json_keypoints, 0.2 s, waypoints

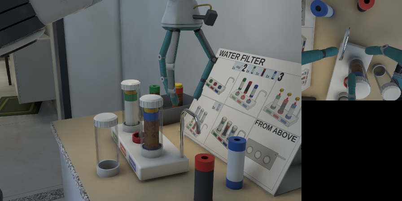R 532 -446 211, 0 1 -100, -97 23 0, 56, tips 0 -35 199, 30 17 199, -30 17 199. Base. Camera 235 -1075 409, 32 90 -29, 94 -34 -1
{"arm": {"points": [532.1, -446.5, 331.4, 569.4, -454.8, 211.4, 495.1, -436.9, 211.5], "thumb": [0.0, -34.7, 198.9], "index": [30.3, 17.3, 199.3], "middle": [-29.6, 17.3, 199.0]}, "base": [0.0, 0.0, 0.000]}

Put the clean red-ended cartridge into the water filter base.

{"arm": {"points": [525.0, -548.3, 287.4, 562.2, -557.5, 167.4, 487.8, -539.1, 167.3], "thumb": [0.0, -34.8, 198.9], "index": [30.3, 17.4, 199.2], "middle": [-29.4, 17.1, 199.0]}, "base": [-0.1, 1.0, 0.000]}
